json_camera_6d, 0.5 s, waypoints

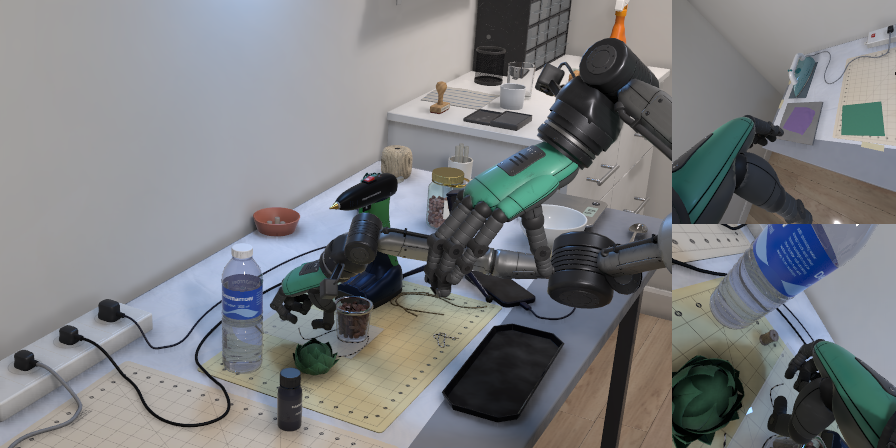R -50 170 1706, 5 81 59, -93 -18 32, 14, tips 18 27 106, 17 67 108, 6 43 74, -10 40 66, -22 39 59. L 153 46 1015, -3 93 38, 96 -7 26, 96, tips 15 12 123, 21 -106 124, 4 -106 125, -13 -107 122, -28 -104 102. Camera 831, 3 -93 -38
{"right": {"position": [-0.050, 0.170, 1.706], "rotation": [-0.365, 0.561, -0.743, -0.929, -0.176, 0.325], "gripper": 0.014, "thumb": [0.018, 0.027, 0.106], "index": [0.017, 0.067, 0.108], "middle": [0.006, 0.043, 0.074], "ring": [-0.010, 0.040, 0.066], "little": [-0.022, 0.039, 0.059]}, "left": {"position": [0.153, 0.046, 1.015], "rotation": [-0.263, -0.371, 0.891, 0.964, -0.071, 0.255], "gripper": 0.096, "thumb": [0.015, 0.012, 0.123], "index": [0.021, -0.106, 0.124], "middle": [0.004, -0.106, 0.125], "ring": [-0.013, -0.107, 0.122], "little": [-0.028, -0.104, 0.102]}}

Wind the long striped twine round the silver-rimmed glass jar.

{"right": {"position": [-0.022, 0.092, 1.673], "rotation": [-0.365, 0.560, -0.744, -0.930, -0.174, 0.325], "gripper": 0.014, "thumb": [0.018, 0.026, 0.107], "index": [0.017, 0.067, 0.107], "middle": [0.006, 0.044, 0.074], "ring": [-0.010, 0.040, 0.066], "little": [-0.021, 0.039, 0.059]}, "left": {"position": [0.154, 0.046, 1.015], "rotation": [-0.263, -0.371, 0.891, 0.964, -0.071, 0.255], "gripper": 0.096, "thumb": [0.015, 0.012, 0.123], "index": [0.021, -0.106, 0.124], "middle": [0.004, -0.106, 0.125], "ring": [-0.013, -0.107, 0.122], "little": [-0.028, -0.104, 0.102]}}
